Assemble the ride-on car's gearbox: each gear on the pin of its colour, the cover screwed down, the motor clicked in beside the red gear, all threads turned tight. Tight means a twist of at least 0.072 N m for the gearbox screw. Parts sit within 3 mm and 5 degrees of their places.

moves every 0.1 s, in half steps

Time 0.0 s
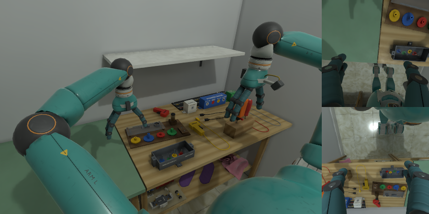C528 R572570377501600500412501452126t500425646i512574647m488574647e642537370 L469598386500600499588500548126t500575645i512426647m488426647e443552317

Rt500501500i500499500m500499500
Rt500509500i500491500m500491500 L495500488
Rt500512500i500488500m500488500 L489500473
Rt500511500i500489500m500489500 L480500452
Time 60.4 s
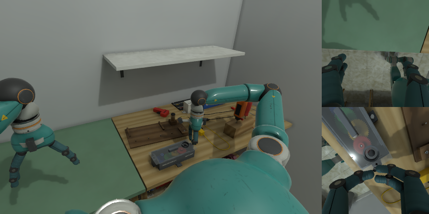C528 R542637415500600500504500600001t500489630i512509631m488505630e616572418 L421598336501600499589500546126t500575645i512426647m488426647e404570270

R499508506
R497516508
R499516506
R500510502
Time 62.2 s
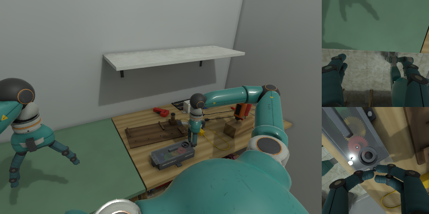C528 R542641416500600500504500600002t500489630i512509631m488506630e616574419 L421598336501600499589500546126t500575645i512426647m488426647e404570270

Rt500496500i500504500m500504500
Rt500493500i500508500m500510501
hold
Rm500507501
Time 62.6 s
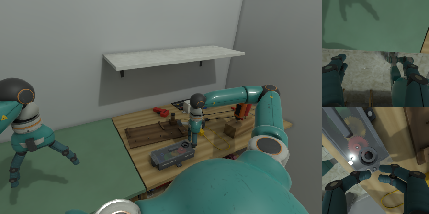C528 R542641416500600500504500600016t500482630i512516631m488514630e616574419 L421598336501600499589500546126t500575645i512426647m488426647e404570270

hold
Rm500502500
hold
Rt500501500
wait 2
R499484508500508500500t500499500
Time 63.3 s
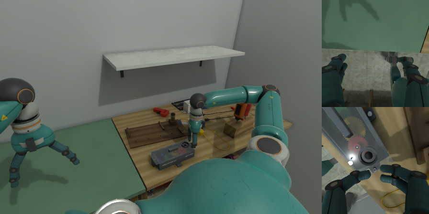C528 R542641416500600500505500600018t500482630i512517631m488517631e616574419 L421598336501600499589500546126t500575645i512426647m488426647e404570270

R498472518500522500500
R495480537500540500500
R493496555500554500500
R492506567498562500500e490498505
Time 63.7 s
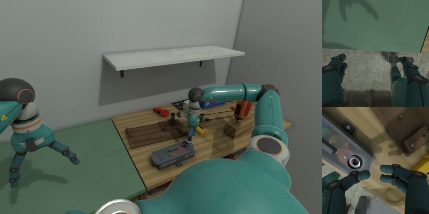C528 R540638425500600499537501593019t500481630i512517631m488517631e615574419 L421598336501600499589500546126t500575645i512426647m488426647e404570270

R492510571500568500500
R490510571500570500500
R492512569500568500500
R492510569500564500500
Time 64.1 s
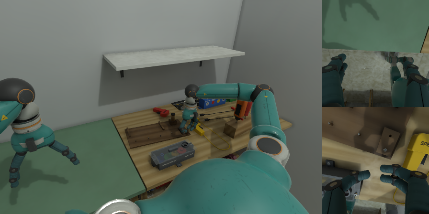C528 R539640441500600499578501563019t500481630i512517631m488517631e611575421 L421598336500600499589500546126t500575645i512426647m488426647e404570270

R494510563502558500500
R494508549502546500500
R495506533500532500500
R497502516500518500500
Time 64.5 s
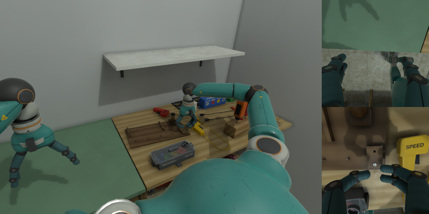C528 R537642451500600499593500536019t500481630i512517631m488517631e606576423 L421598336500600499589500546126t500575645i512426647m488426647e404570270

hold
hold
hold
R500516498
